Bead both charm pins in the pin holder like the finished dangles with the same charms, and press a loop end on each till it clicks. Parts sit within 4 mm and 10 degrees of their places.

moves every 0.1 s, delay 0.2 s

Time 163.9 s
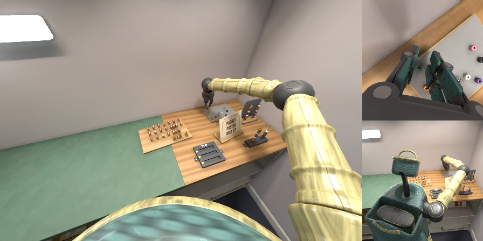C542 R562648466523591534583500444025e604558346

hold
R499509500
R499518499
R499519499e500514502
R500513500
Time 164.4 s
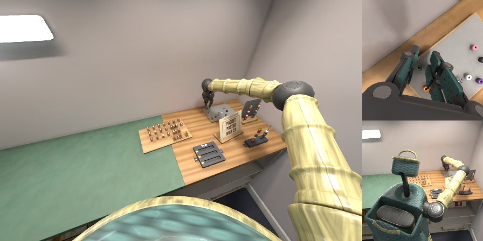C542 R562650466523591534583500444025e604559346

R500506500
hold
hold
hold
R500500500500500500488
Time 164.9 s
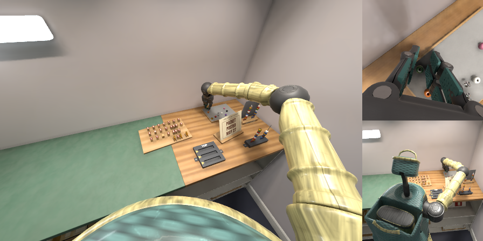C542 R562655465523591534583500444025e604563347

hold
hold
hold
R499498500
R499489500
R500476499
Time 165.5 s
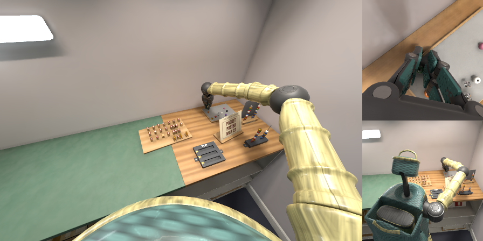C542 R562655465523591534583500444015e604563347

R501461498
R503452497
R508449492
R515451484499498500500
R523459475499496500500
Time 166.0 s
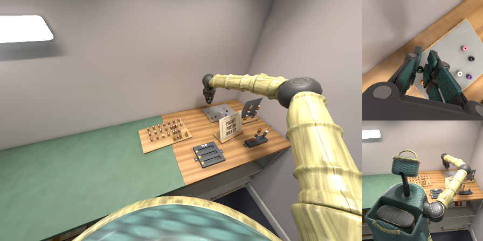C542 R563638464523591534583500444015e606555345

R530468468500494500500
R534476464500493501500
R536481462499493501500
R536483462499493500500
R535483462499493500500
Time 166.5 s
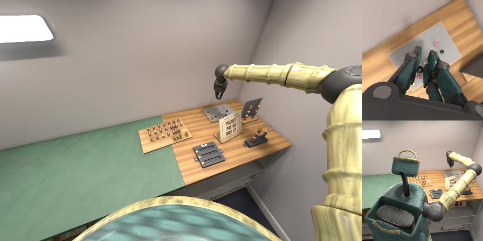C542 R577619449519591536588501452015e626541331

R536483461499493500500e543495458
R536483461499493500500e542498456
R536484461499494500500e539499456
R536483461499494500500e536499455
R535484461499493500500e534503454
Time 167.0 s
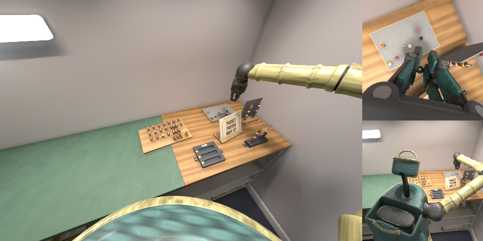C542 R596609428514591539593500464015e649536309

R536483462499493500500
R537485461499493500500
R536489461499493500500
R536499461499493500500
R536509461500493500500
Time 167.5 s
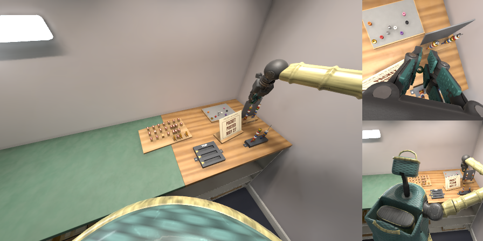C542 R615600407510591540597500476015e667537283

R533521464500493500500
R529528468499494500500
R524528473499495500500
R519522478500496500500
R513515484500497500500
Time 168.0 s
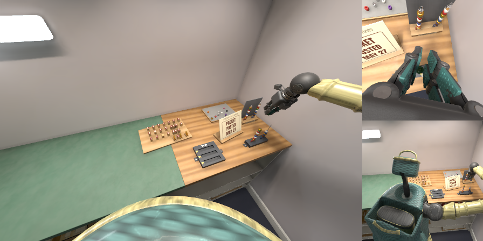C542 R633609388504591541599501488014e680548258

R509510490499498500500
R503505496
hold
hold
R499499499
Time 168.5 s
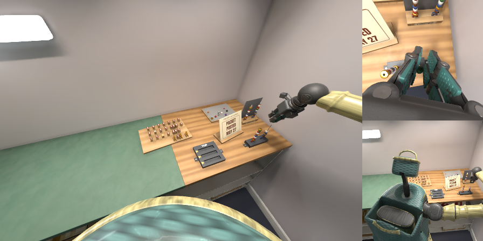C542 R639616382502591540600501493014e683555248

hold
hold
hold
hold
hold
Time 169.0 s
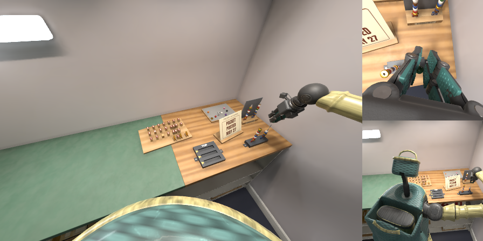C542 R639616382503591540600501492014e683555248

R488499495502499500500
R477498489505497500500
R467497484507496500500
R460497481507496501500
R457497479508496501500e503510488
R457498479508496501500
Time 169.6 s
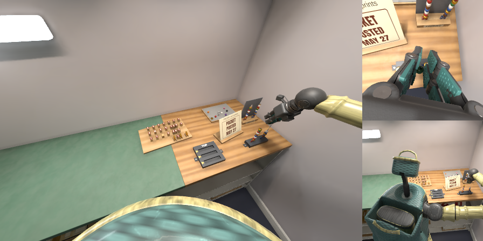C542 R628615377501588547600501497014e684556245

R458501479508495501500
R458506480509495501500
R461515482510494502500
R467524484511493502500
R475534488512493502500
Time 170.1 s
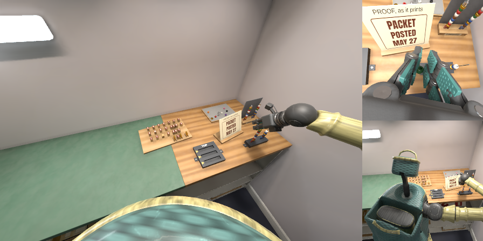C542 R605616366496579561600502505014e685561240

R481540492512494501500
R485544494512494501500
R488543495511494501500
R489542495510494501500
R490540495509495501500
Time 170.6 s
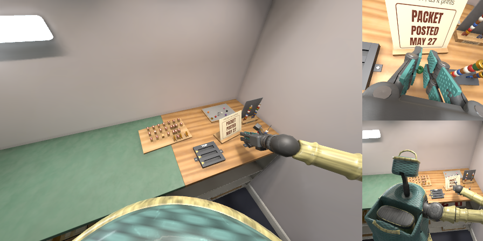C542 R594636361486564575599501517014e686569237

R493533496506496501500
R496525498504497501500
R499518499502499500500e499509503
R500514500e499508503
R500510500
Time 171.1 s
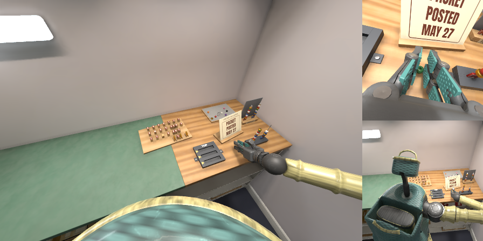C542 R590653359479554582597500524014e686575240

R500507500
hold
hold
hold
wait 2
R500501501
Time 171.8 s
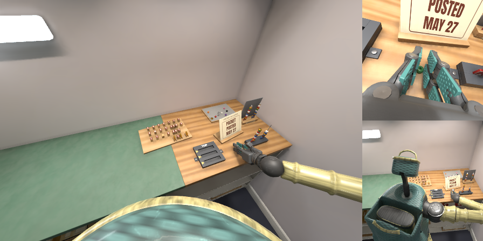C542 R590657359480554582597500524014e686578241

hold
hold
R500501500500500500510
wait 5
R500496500
R500489500
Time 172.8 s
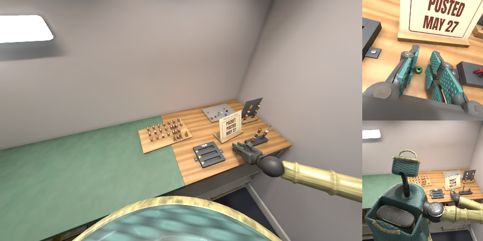C542 R590657359480554582597500524025e686578241

R499486500499499500500
R499489500498499499500
R499493502495497497500
R498496503490493495500
R498497503487491494500
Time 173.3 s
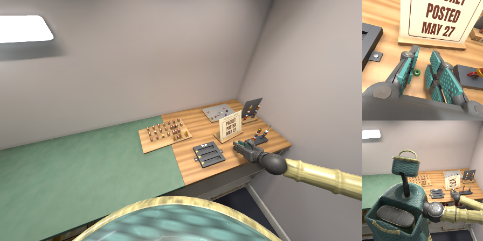C542 R590653359479555581597500525025e686576240

R498497503487491494500
R498498503487490494500
R497498502486490494500e493474524
R498498503486491493500
R498499502486491493500
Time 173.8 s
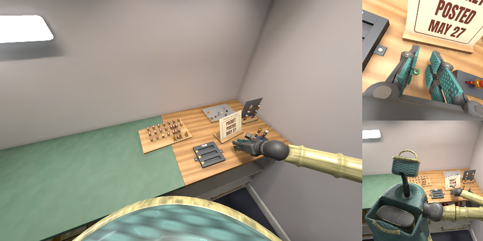C542 R589652361474573563592497540025e685566247

R498499502486491493500
R497499502486491493500
R497498502489493495500
hold
hold
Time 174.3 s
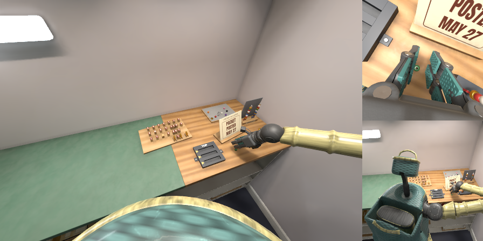C542 R588651362476589538583499556025e679550262

R500500499500500500500
hold
R499504499
R498510498
R498515497
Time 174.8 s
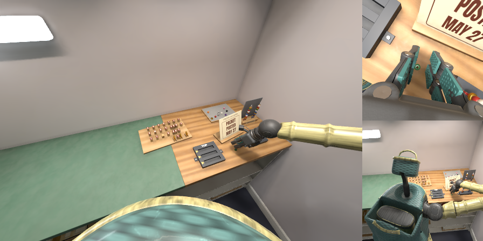C542 R588651362476591533581500558025e678548265

R499517499
R499515500
R499510499
R499505499
hold
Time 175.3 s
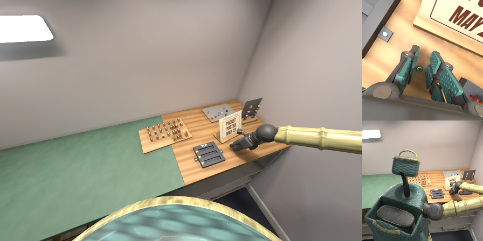C542 R588658361476591533581500558025e677550268

hold
R500503500499500500490
R500503500500500500490
R500503499500500500490
R499503499500500500497
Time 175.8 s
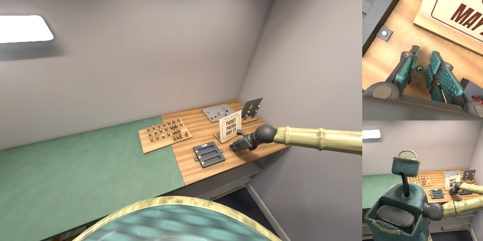C542 R588659361476591533581500558024e677550268

hold
hold
R499497500e501503498
R499487500
R499471500
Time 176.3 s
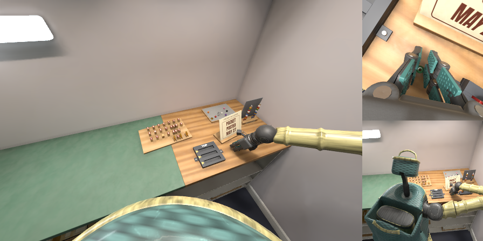C542 R588659361477591533581500558015e677550268

R499456500
R499448500
R499446500e503488480
R500447500
R500449500
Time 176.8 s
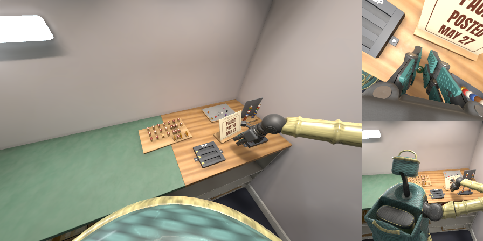C542 R588639361477591534581500558015e678545261

R501456502
R504466503499501500500
R514478507499505500500
R527490512500511500500
R538498516500516500500
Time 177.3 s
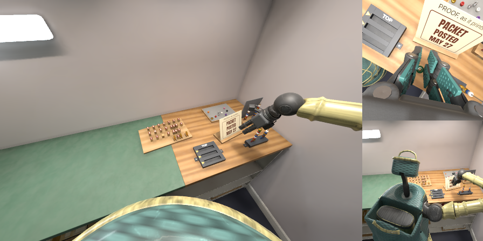C542 R589616362477591533582500557015e679540253

R544501518500518500500
R546502519500518500500
R546502520500519500500
R547503520500519499500
R547503519501519499500
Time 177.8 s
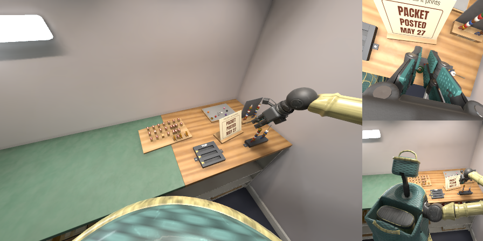C542 R611615371487591538595501530015e680542248

R543502517501517499500
R537501515500515499500
R529501512500512499500e500501503
R520501509500509499500
R512501504500505499500
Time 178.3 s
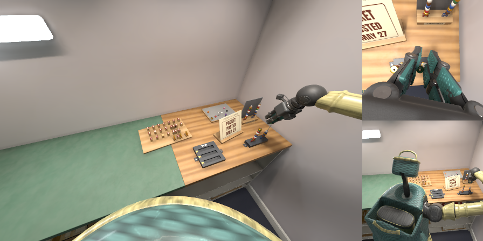C542 R634616380499591540600501499015e681543248

R504499502
R500499500
hold
hold
hold
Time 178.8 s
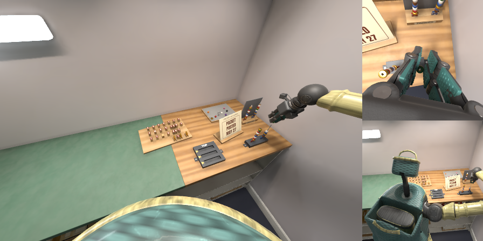C542 R639617382503591540600500493015e681543248

hold
R498499500
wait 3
R499505497
R498509495
R498510496
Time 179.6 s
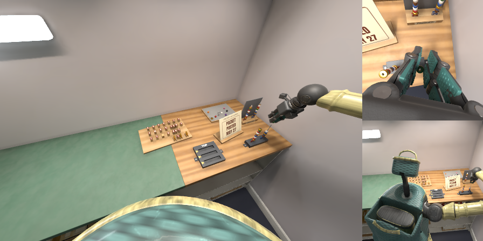C542 R639617382503591540600500493015e681543248

R499508499
R499508500
R499510500
R499517499
R499524500
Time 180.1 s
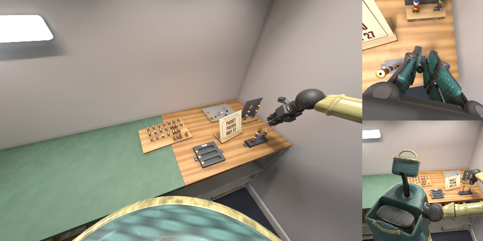C542 R638621380503591540600500493015e681545248

R499522500
R500517500
R500508499
hold
R499499500
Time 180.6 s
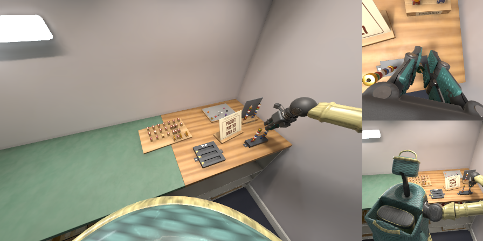C542 R638632380503591540600500493015e681547250

hold
hold
hold
R499500499500500500512
hold
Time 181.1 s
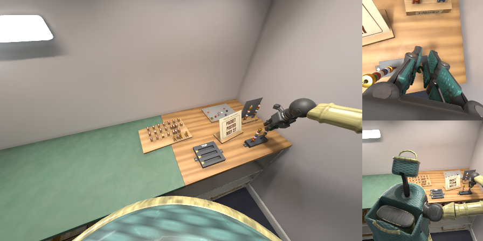C542 R638632380503591540600500493015e681547250

hold
hold
R499493500
R499482500
R499470501
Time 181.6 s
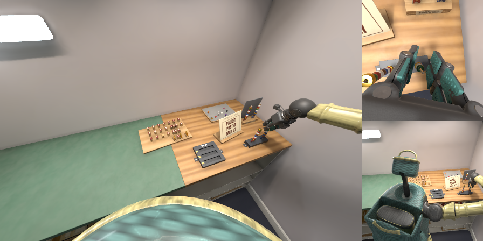C542 R638632380503591540600500493027e681547250

R498462501
R492461506500503500500
R482467513500508500500e491479517
R472472521500512500500e484472532
R464475526500515499500e477465542
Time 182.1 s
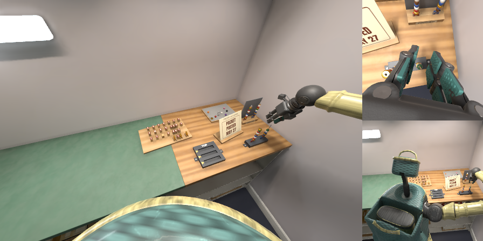C542 R636615382504591541599501490027e680542249

R460476529500516499500
R458479529500516500500
R458486530500517500500
R457494531500517500500
R456500532500516500500
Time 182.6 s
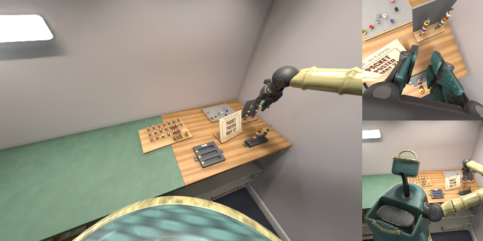C542 R617603397515591538593500462027e668524271

R455505531501516500500
R456507530501516500500
R456507530500516500500
R456507531500516500500
R456508531501516500500
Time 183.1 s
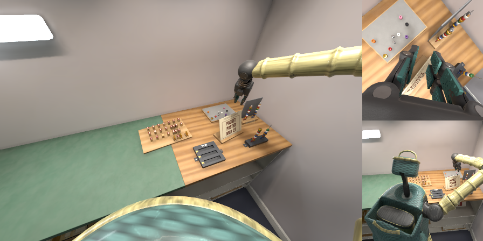C542 R593605414526591531576500435027e644513299

R459513528501516500500
R464521524501516500500
R471532520501512500500
R480543514500506500500
R489551507
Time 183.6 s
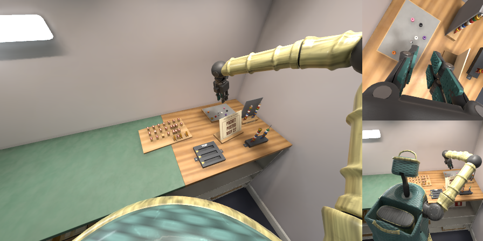C542 R572613429534591521553500415027e618514323

R497553502
R500549500501499500500
R500542499
R500532499
R501522499
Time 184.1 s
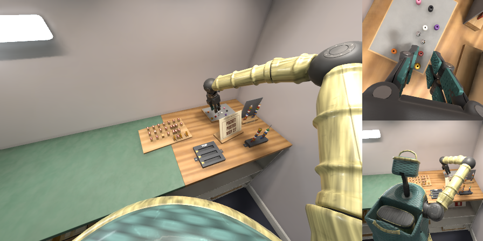C542 R567639432535591520551500414027e609528335

R501512499
R500505500
R499500500
hold
hold
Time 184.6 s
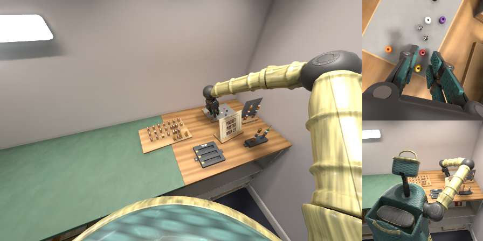C542 R567648432535591521551500414027e609533338

hold
hold
R501500500
hold
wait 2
R498509500
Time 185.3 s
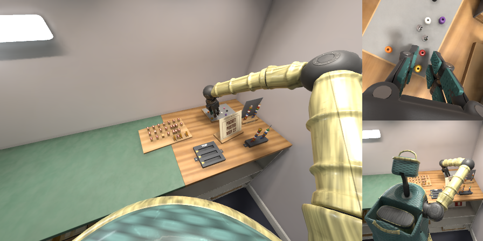C542 R568648432535591521551500414027e609533337

R497518499
R498519500
R499513500
R499506499
R499501499
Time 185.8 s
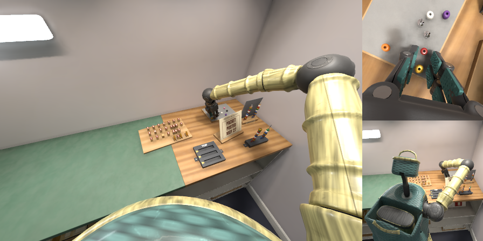C542 R567654432535591520551500414027e608536339

hold
hold
R500501500500500500490
hold
hold
hold
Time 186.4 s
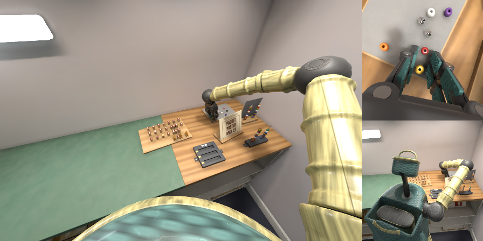C542 R567655432535591521551500414026e608537340

R500495500
R500484500500500500497
R500469500
R499455500
R499447500
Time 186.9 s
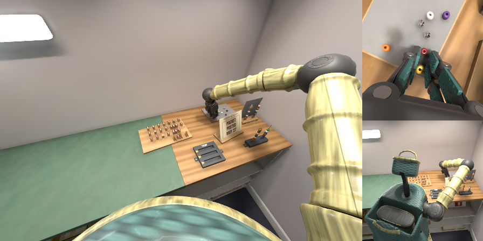C543 R567651432535591521551500414019e608536338

R500445500
R502446498
R506446496
R515451491500497500500
R524460484500491500500
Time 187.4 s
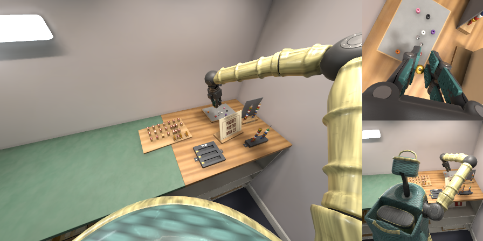C542 R568622431535591521551500414019e611522331

R533472478499486500500
R540483474499484500500
R543490471500484500500
R543492470500484500500
R543492470499484500500
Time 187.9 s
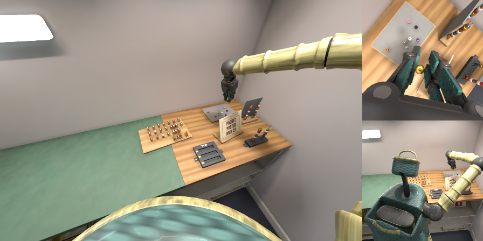C542 R584606421529591528568500427019e629512314

R544493470499484500500
R543494470500484500500
R543496470500484500500e544520449
R543501470499484500500e542526450
R542508470499484500500
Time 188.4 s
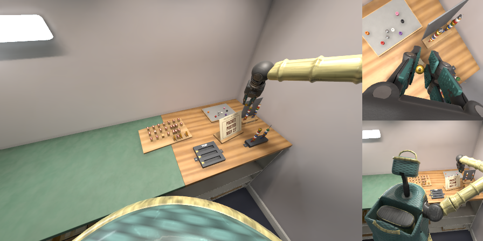C542 R607602404520591536587500451019e654516288

R541516471500483499500
R538521473500484499500
R534522475499486500500
R528519480499488500500
R521515485500491500500
